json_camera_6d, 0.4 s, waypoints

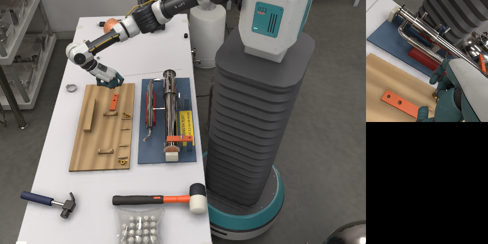R -320 -156 1477, 0 66 75, 100 3 -4, 27, tips 17 18 106, 16 76 107, 6 43 74, -10 40 66, -21 39 59. Base. Camera 1870, 0 -66 -76
{"arm": {"position": [-0.320, -0.156, 1.477], "rotation": [0.050, -0.753, 0.656, 0.999, 0.035, -0.035], "gripper": 0.027, "thumb": [0.017, 0.018, 0.106], "index": [0.016, 0.076, 0.107], "middle": [0.006, 0.043, 0.074], "ring": [-0.010, 0.040, 0.066], "little": [-0.021, 0.039, 0.059]}, "base": [0.000, 0.000, 0.000]}

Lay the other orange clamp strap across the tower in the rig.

{"arm": {"position": [-0.320, -0.095, 1.547], "rotation": [0.050, -0.753, 0.657, 0.999, 0.034, -0.036], "gripper": 0.027, "thumb": [0.016, 0.018, 0.106], "index": [0.016, 0.077, 0.107], "middle": [0.006, 0.044, 0.073], "ring": [-0.010, 0.040, 0.066], "little": [-0.021, 0.039, 0.059]}, "base": [0.000, 0.000, 0.000]}
